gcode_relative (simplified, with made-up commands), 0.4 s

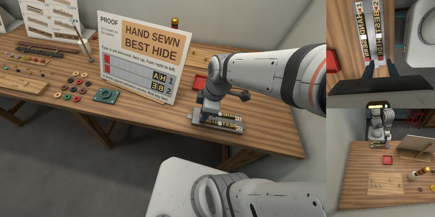R 316 102 75, 0 0 -100, -100 -6 0, 36. Base. Camera -8 170 541, 54 16 -83, 29 -96 0

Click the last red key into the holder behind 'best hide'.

G91 G1 X-0.9 Y-0.2 Z71.1
